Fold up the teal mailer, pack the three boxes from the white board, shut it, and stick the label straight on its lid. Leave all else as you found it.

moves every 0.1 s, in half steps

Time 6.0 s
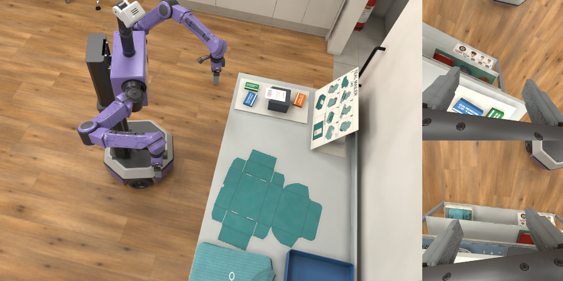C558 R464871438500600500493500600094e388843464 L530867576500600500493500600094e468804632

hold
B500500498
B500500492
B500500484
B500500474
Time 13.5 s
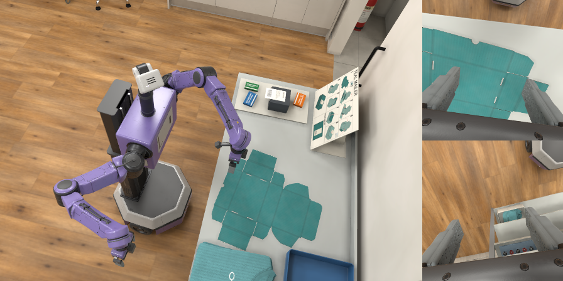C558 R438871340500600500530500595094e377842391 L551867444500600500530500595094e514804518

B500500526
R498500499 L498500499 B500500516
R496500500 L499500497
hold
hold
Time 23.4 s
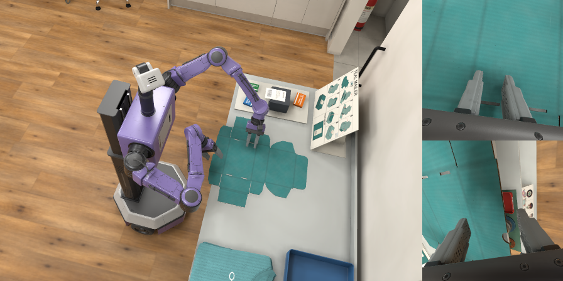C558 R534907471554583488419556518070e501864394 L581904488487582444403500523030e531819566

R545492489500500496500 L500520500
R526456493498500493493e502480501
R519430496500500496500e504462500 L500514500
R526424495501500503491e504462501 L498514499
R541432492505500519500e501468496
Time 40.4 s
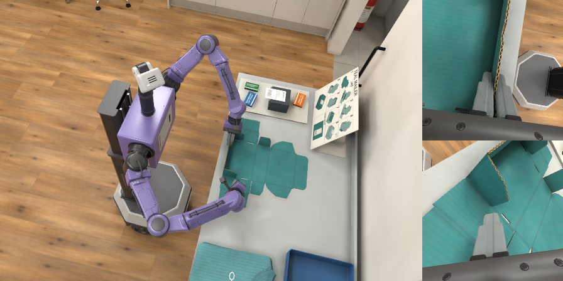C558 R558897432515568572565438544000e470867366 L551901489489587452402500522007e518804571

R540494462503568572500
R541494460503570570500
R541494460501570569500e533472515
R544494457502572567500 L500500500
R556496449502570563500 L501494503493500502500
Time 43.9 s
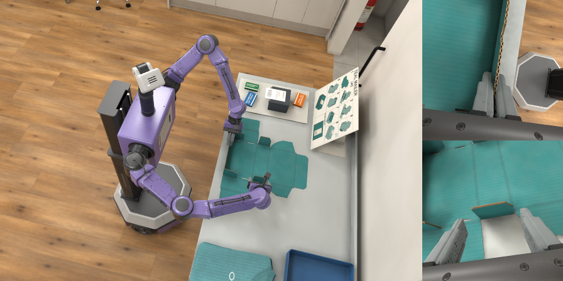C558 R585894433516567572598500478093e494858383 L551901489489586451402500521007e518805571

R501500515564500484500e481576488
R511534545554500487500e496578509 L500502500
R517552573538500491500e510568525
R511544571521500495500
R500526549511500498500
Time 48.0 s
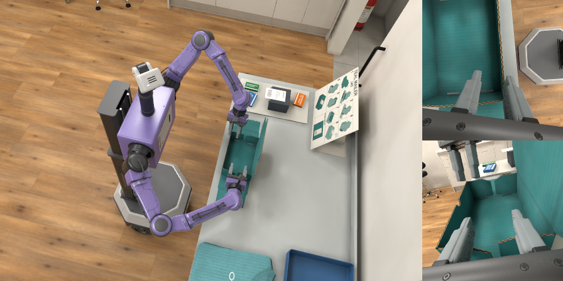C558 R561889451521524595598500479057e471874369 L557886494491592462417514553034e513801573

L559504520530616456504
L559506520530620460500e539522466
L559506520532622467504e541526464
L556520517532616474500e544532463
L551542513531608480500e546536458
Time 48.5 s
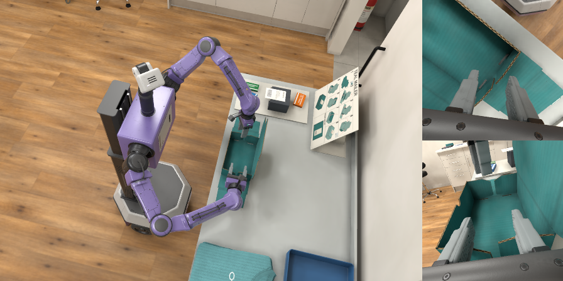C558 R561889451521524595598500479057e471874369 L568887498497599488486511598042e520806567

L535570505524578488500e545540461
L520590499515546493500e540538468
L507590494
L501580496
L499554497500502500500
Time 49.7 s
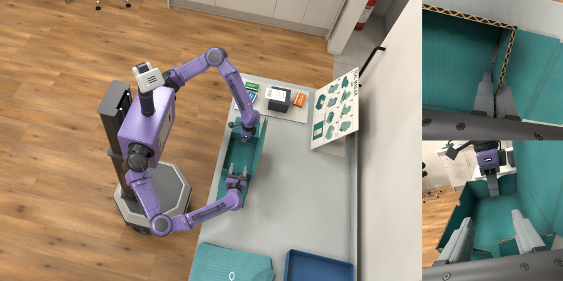C558 R561889451521524595598500479057e471874369 L572906498500600500522500598007e529814560

R501474498496500499500e501494498
R495462473486494480500
R488464442474488460482
R484474423462478438500
R482488423454470425488
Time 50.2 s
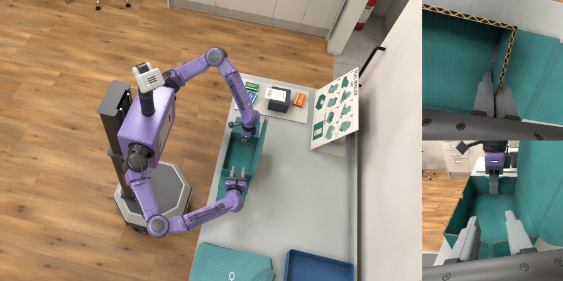C558 R559884443520532592596476487028e469871367 L572906498500600500522500598007e529814560

R485498428449462416500e482490491
R487504433447458415490
R489506434446452417500
R489506434447448420491
R487506433446444422500
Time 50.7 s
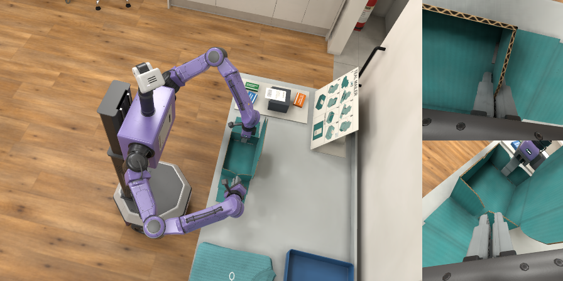C558 R557884429518552583565430530009e466868365 L572906498500600500522500598007e529814560

R485506428447442426492e497490497
R480510413443440437500e495486496 L502502501496500500500
R477518393438444450500e493484495 L502500501490500503500
R472538376435460473500e486480492 L501500503481500505500
R471558373438476494500e486482492 L501500503474500507500
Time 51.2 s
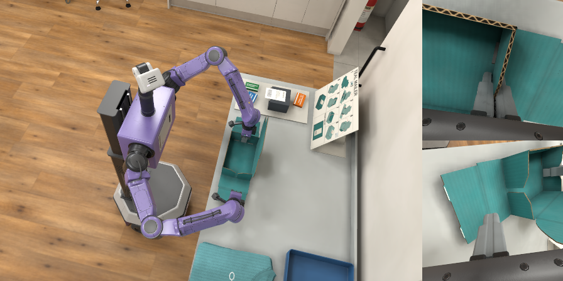C558 R553887412515573567521432570000e464866364 L572906498499600496522504598007e529815562

R477570408455490504500e487494495 L501500503469500508500
R489570457474498505500e490510498 L501500503472500506500
R504556519490500503500
R513538561500500500500
R517512573504500500500
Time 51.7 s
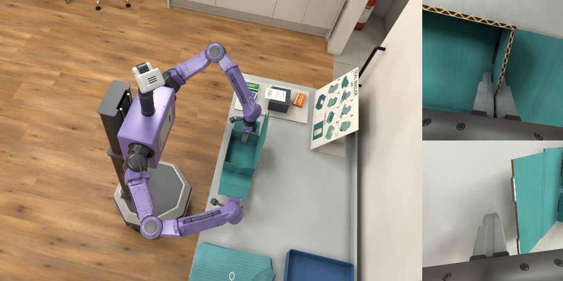C558 R552899407511584552518446582000e464866364 L573906499495598481521520596007e529819571

R516488566 L500502500503500499500
R512464552505502498500 L498502499508500497500
R511446545507500498514e519494507 L499502497515500495500
R512440547 L499502497519500495500
R514436559502500501528 L499502497524500494500
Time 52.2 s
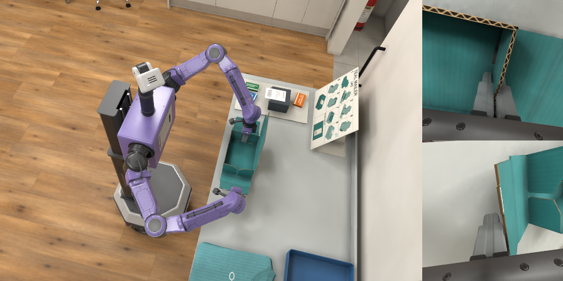C558 R554892417512582556518443580000e468866366 L572906499497599488522512597007e529817568

R518442571490500503500 L501502498524500494500
R519448580481500505528 L501502498522500493500
R520460583467500507500e579462541
R519470580460500508510 L501502503510500497500
R518486575453500510500
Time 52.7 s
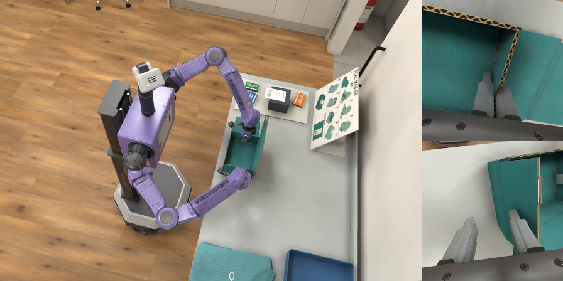C558 R558883432508591541520458589049e481859372 L572906498500600498522502598007e529814561

R517498568453500512505
R514514559451500511500
R511526549451500511503 L500502500
R508538540453500510500e557472564
R508550531460500508500
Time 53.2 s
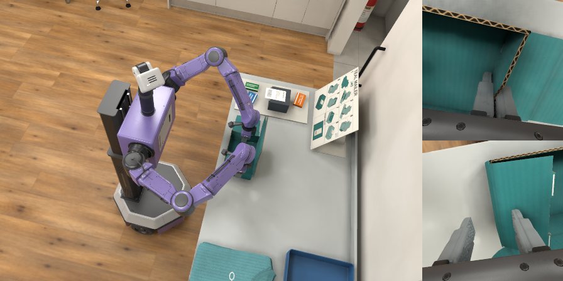C558 R560885442503599512522488597057e495849385 L572906499500600500522500598007e529813560

R505566521472500506500
R503580514
R502588507e510542508
R500588506499498502493e504552500
R499572497
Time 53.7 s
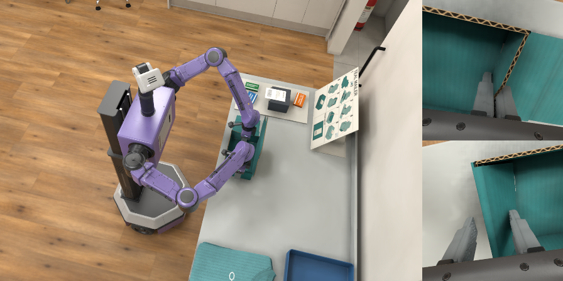C558 R561900446500600499522501598050e499853390 L572906499500600500522500598007e529814560

R499548491500500500484
R497524486500500500500
R496510483500500500490
R498504484
R499502487497500501490
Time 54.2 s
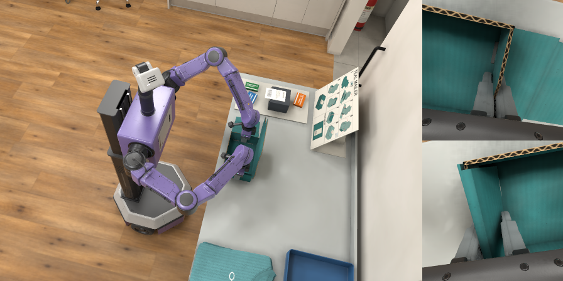C558 R560904445500600501522499598028e498856388 L572906499500600500522500598007e529813560

R499502491497500501490
R500502496496498500490
R500502496496498500490
R500504496496498500490
R501504498496498500490
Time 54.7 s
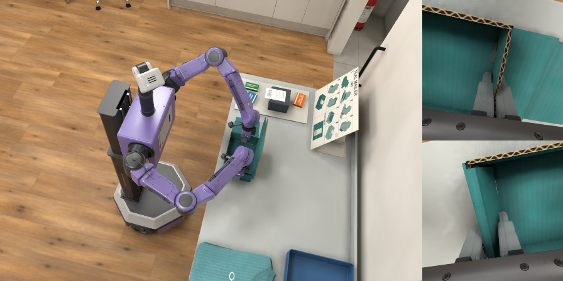C558 R560903444500600502522498597020e497856388 L572906498500600499522501598007e529813560

R501504498494498500490
R501504498494498500490
R501504498493498502490
hold
hold
hold
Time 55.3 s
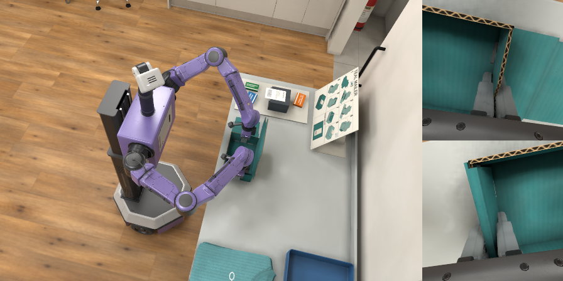C558 R560903444500600502522498597017e497856388 L572906498500600499522501598007e529813560

R500506500494498500510
R500506500494498500507
R500504500
R501498498497500501475
R501496498
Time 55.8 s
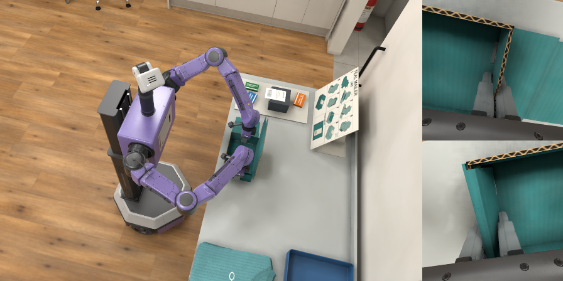C558 R560904444500600501522499598017e498856388 L572906498500600499522501598007e529813560

R501498498
R500496500
R500494500
R500496500498498499500
hold
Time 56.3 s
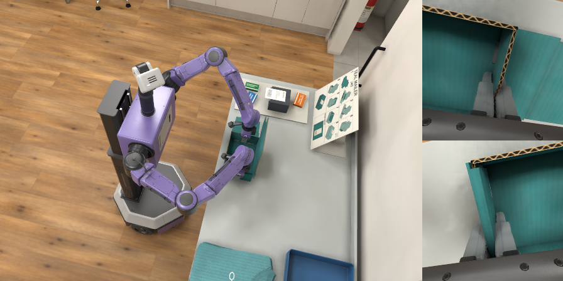C558 R560903443499600500522500597013e498855388 L572906498500600499522501598007e529813560

R499500502
hold
hold
R499506502501498498507
R499514502
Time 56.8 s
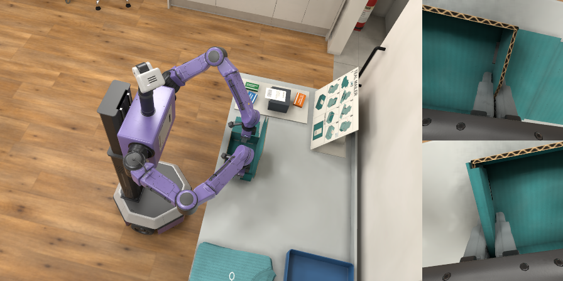C558 R560904444499600499522501597013e498855388 L572906498500600499522501598007e529813560

R500520500e497518497
R500522500500498500507e500518500
R500526500e500518500
R500528500500500500507e500518500
R500530500499500502507
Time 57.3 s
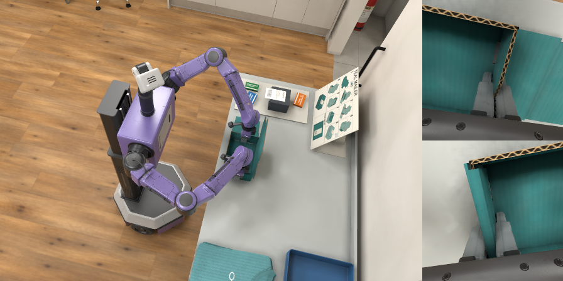C558 R560906444500600500522500598015e498857388 L572906499500600500522500598007e529814560

hold
R501514498
R501504498
hold
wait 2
R500502500500498500490 L502502501500500500517
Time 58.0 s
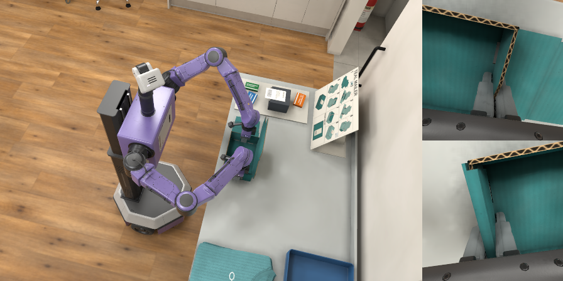C558 R560907444500600500522500598014e498858388 L572906499500600500522500598007e529814560

hold
hold
L501500498
L500490500
L500450500e489486513
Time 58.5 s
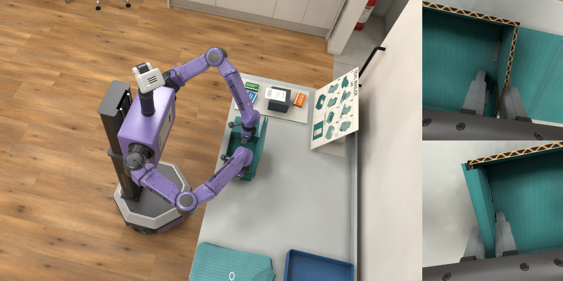C558 R560907444500600500522500598013e498858388 L572906499500600500522500598024e529814560

L503404510497500501494e475474531
L510388540485500505500
L518400575471500508490
L526436611457500511500
R502502501 L533468632450500513497e465568671
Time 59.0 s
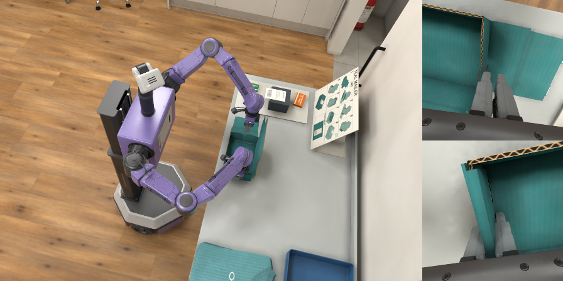C558 R560907444500600500521500598013e498858388 L575888508497599488522513597009e523812575

R502502501504500500500 L534492641447500514500e461592663
R501502498510500497500 L534510646447500514495e460606643
R501502498519500496500 L534530641452500514500
R501502498526500495500 L530550629458500510500
R501502498528502494500 L520564587472500506500
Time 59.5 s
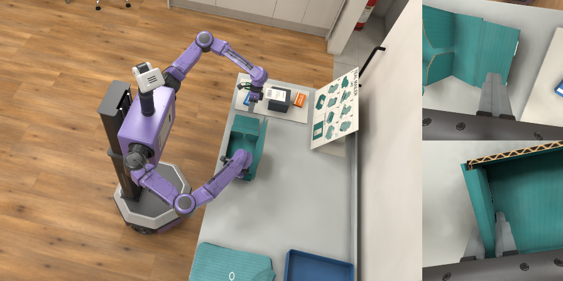C558 R560907444502600507521492597013e496860385 L581890535489588454519547586000e515831603

R499502497528502494500 L508566540
L495554479493500502500
R500502496 L485536439495500502500
R499502497502500501500e498508499 L482510425
R501502498497500501500e506506507 L483486433495498502500
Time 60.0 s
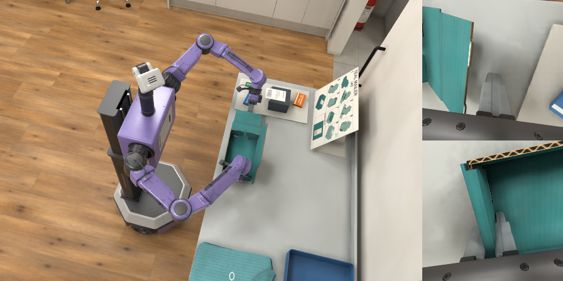C558 R560907443504598519521480596013e492863382 L580900534488584447518555582000e516835604

R500502500490500503500 L488462448495498502500
R500502500485500505500 L490448458493498502514e500488496
R500502500479500505500 L489438451e502484490
R502502501476500506500 L486438441498500499526
R502502501476500506500 L482442429508500497500
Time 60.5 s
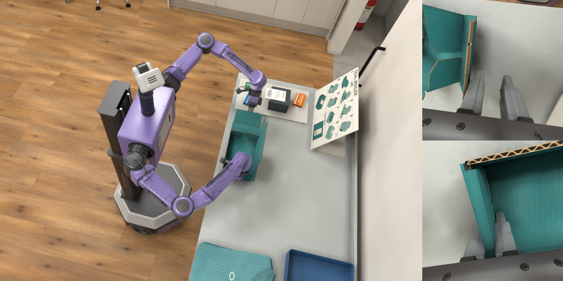C558 R560907444502599510522490597013e495861385 L578891524487582444517557580028e517832601

R500502500478500507500 L481448420519500495512
R501502498483500504500 L480458417531500492500
L481470420540500490510
L484484425547500490500
L483500432549500489505
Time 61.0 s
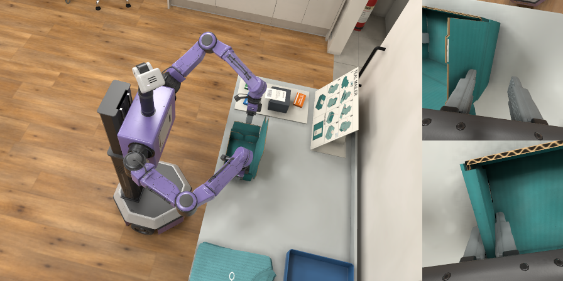C558 R560907444500600500522500598013e498858388 L575883508491592462520539590049e520818587

L486514441549500489500e516442384
L487528450547500488503
R499502502 L490538460543502489500
L491548467538502489500
L494564476526502493500
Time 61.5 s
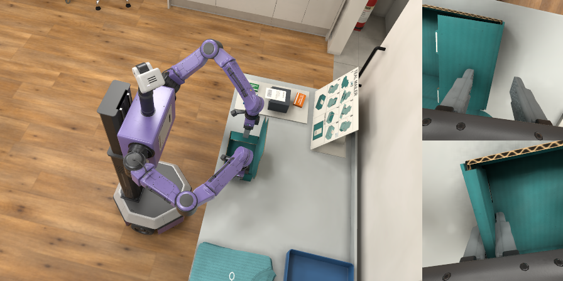C558 R560907443500600499521501598013e498858388 L572887499498600493521507597056e523808565

L496576483
L497584490
L500584496502500501493e526530482
L501568503
L501548509502500501485
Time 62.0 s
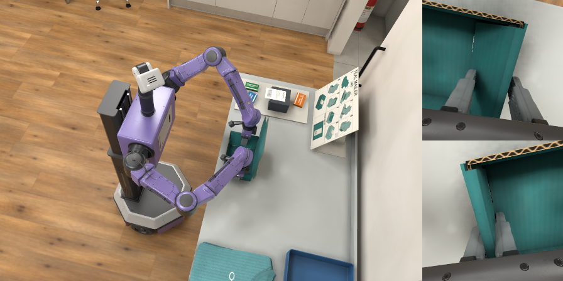C558 R560907443500600500522500598013e498858388 L572902496500600500522500598050e527811558

L501524513
L502508516500500500489
L503500514
L504498512502500501490
L503496508503500499490
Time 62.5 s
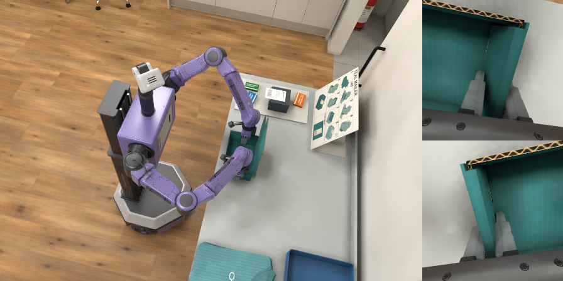C558 R560907444500600500521500598013e498858388 L572904498499600498522502598025e528812559

L502494505504500500490
L503494503504500500490
L501494503504500500491
L501496503505500498492
L501498503503500499492
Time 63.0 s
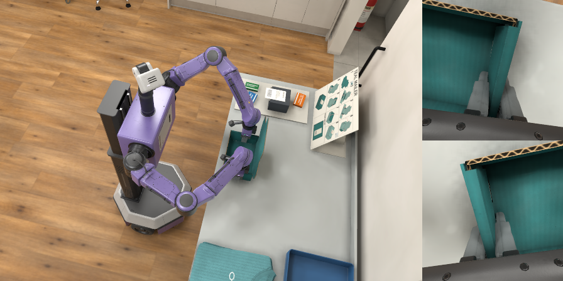C558 R560907444500600500522500598013e498858388 L572903498499600499522501598016e528812560

L502500501503500499492
L502500501
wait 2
L500504500503500499510
L499508502503500499507
hold
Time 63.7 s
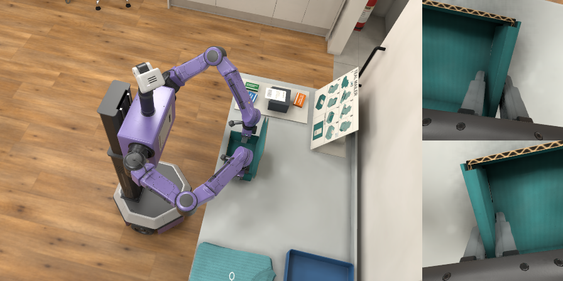C558 R560907444500600500522500598013e498858388 L572903498500600500522500598022e528812559

L500504500500500500478
L500498500500500500500
L502496501
L500494500
L501494498
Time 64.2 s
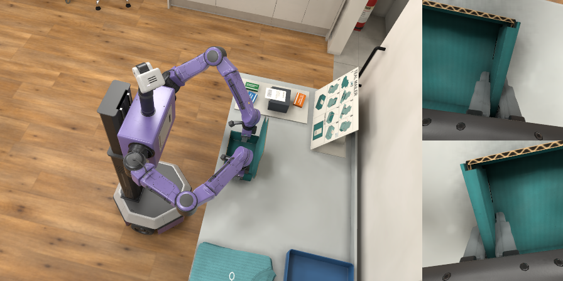C558 R560907444500600500522500598013e498858388 L572904499500600500522500598013e528812559

hold
hold
L500500500
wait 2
R499502497499500502507 L500508500500500500507
L501516503
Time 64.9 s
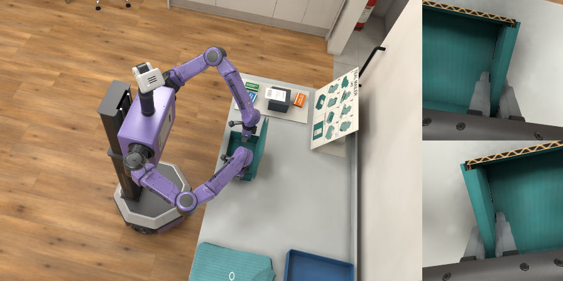C558 R560907444500600500522500598013e498858388 L572904499500600500522500598013e528812559

L501520503
R499504497 L501522503
R499506497 L501526503
R501510498 L501530503500500500507
R501514498 L501530503
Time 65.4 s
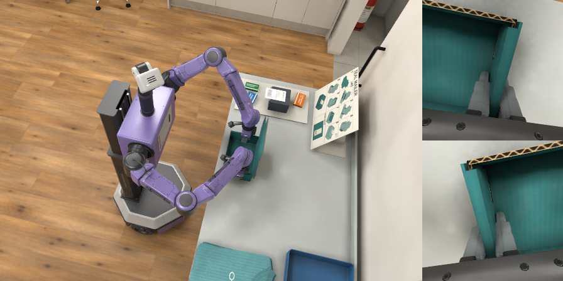C558 R560907444500600500522500598014e498858388 L572905498501600500522500598014e528812558

L501526503
L501518503
R501510496 L501512503
R501506496 L501506503
R501504496499500502516 L501504503501500503516
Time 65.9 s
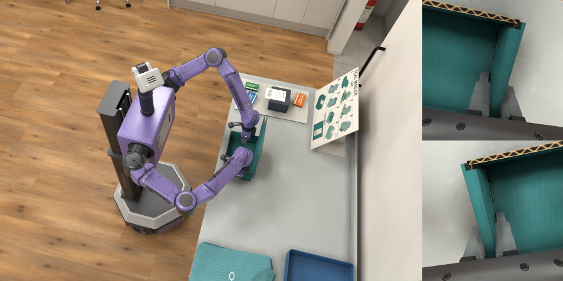C558 R560907444500600500522500598014e498858388 L572907498501600499522500598014e528813558

R501500498 L499500502
R502494501 L500496500e503502503
R500490504 Le501500503
R499492504
hold
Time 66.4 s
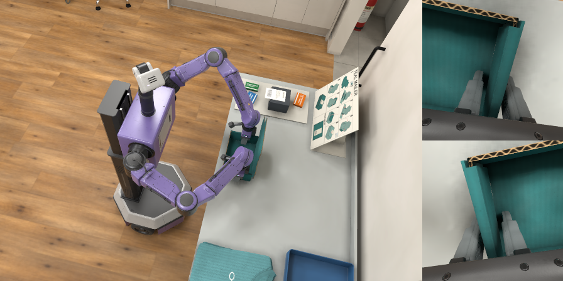C558 R560906444499600499522501598030e498857388 L572906499500600500522500598030e528813559

hold
hold
hold
hold
R500478500e501496498 L500480500
R500456500e501482503 L500456500e494492504
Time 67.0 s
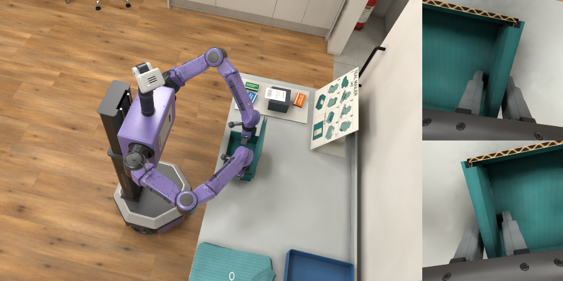C558 R560906444499600500522501598030e498857388 L572906499499600500522500598030e528813559

R500424500e499460502 L501424498
R499404502e502446507 L498402499
R499402502e503446510 L498400499
R499414502 L497414501
R500442500 L500442500
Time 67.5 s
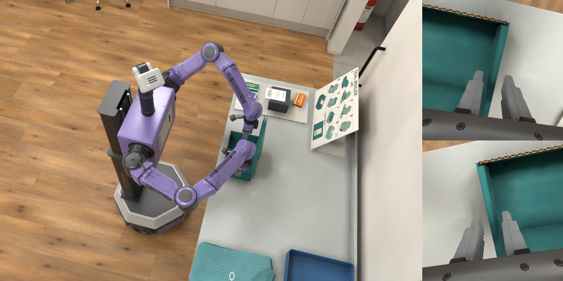C558 R560889444499600500522501598030e498848389 L572889498500600500522500598030e524808561

hold
hold
R500498500500500500470 L500498500500500500470
hold
hold
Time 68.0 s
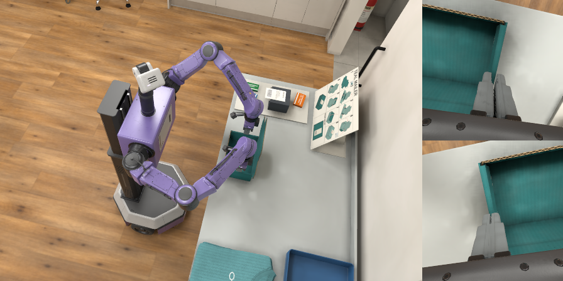C558 R560885444499600500522501598000e498845390 L572885498500600500522500598007e523806562

hold
L500502500
R500506500 L500506500
R500512500 L500512500
R500520500 L500520500
R500526500 L500526500
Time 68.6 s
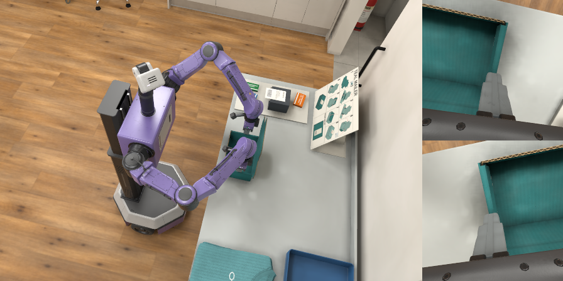C558 R560886444499600499522501598000e498846390 L572886498500600500522500598000e523807561

R500530500 L500530500
R500530500 L500528500
R500528500 L500526500
R500528500e501522498 L499528502
L499530502
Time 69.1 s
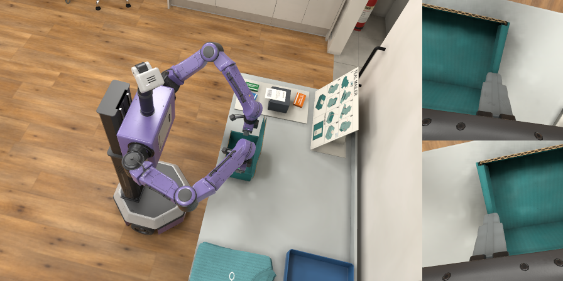C558 R560890444501600500522500598000e498848389 L572890498501600499522501598000e524808561

R500528500
hold
hold
hold
hold
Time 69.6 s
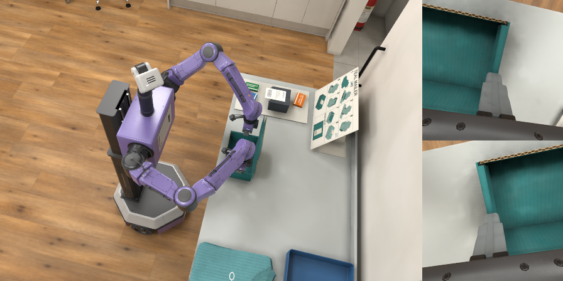C558 R560890444501600500522500598000e498849389 L572890498501600499522501598000e524808561

R500500500 L500496504503498503500
R500468500 L506466513503496503510
R501426498e497452507 L522442549504480501509
R499380497503504499510e494432510 L542428591505462498507e473476543
R489358489510516497508e483426500 L554442632508446497500e473482554
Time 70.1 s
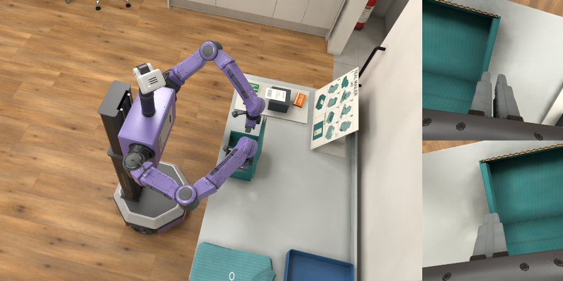C558 R561882443499600500522500598006e498843390 L575884504500600501514499599018e521806564

R484360479520530497507e468432483 L566466654508438495508e479492556
R483380461532546499500e452452462 L573484663508434495500e483498551
R481404450540558500508e442472446 L575492662508432495509e487504544
R475422443546566503500e434490438 L573494663509432493500e492508538
R474432445549568506507e432500438 L572494665509430493509e497512529
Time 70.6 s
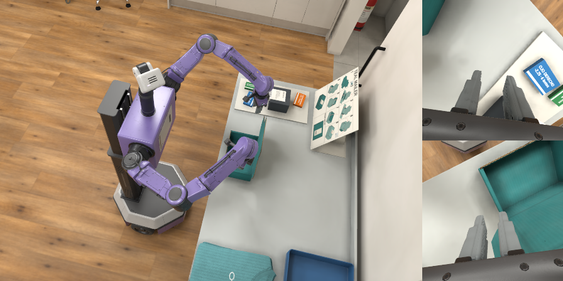C558 R558860438502599517546484587021e489834383 L587879532501600506475495597035e517805574

R481440450550566510500e439504447 L573496667510430491500e503516525
R495448457552564516508e451508460 L575496668508432490509e510520519
R517458468552562520500e471510474 L575496668509432488500e518524515
R538466480553562524507e492512488 L575496668509432488509e526532510
R560476495553558529500e513514505 L575494668509432486500e534540507
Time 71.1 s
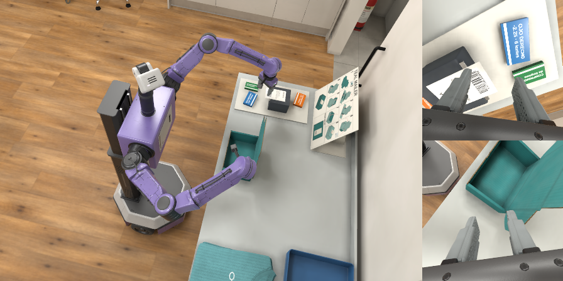C558 R556849429508588547580466549043e480835375 L601878564503599512434493574062e520810578

R577484506554556531508e530516518 L574496665508432486508e542552501
R589490513556554534500e543518527 L572498660508436486500e551564496
R595492515555552536506e549518534 L566500647508440486503e557578492
R592494516552546537500e553518542 L555506619507452488500e553578490
R587494514550540536503e556518545 L539512588506464490500
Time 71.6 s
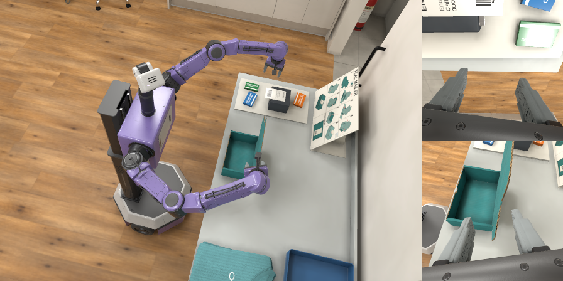C558 R574846431513566574598480500057e488838381 L615878598504598518407497535073e529822577

R572494513543532534500 L525512552
R557496509535524526500 L512510526
R536498505521516517500 L505504510501496498500
R518498503
hold
